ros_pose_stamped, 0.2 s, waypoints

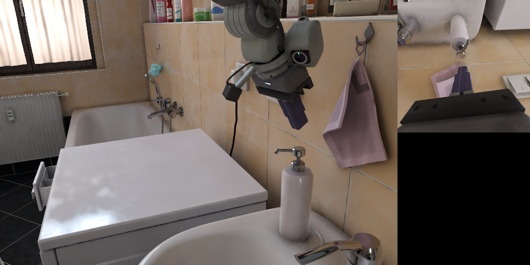R 606 -300 258, 41 -29 -87, 58 82 0, 0. Camera 6 -404 447, 83 44 -33, 46 -89 -5
pose: {position: {x: 0.6055, y: -0.3001, z: 0.2581}, orientation: {x: 0.292, y: 0.921, z: -0.079, w: 0.247}}
gripper: {position: 0.0000}

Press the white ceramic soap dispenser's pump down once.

pose: {position: {x: 0.6135, y: -0.3068, z: 0.2324}, orientation: {x: 0.292, y: 0.920, z: -0.079, w: 0.247}}
gripper: {position: 0.0001}
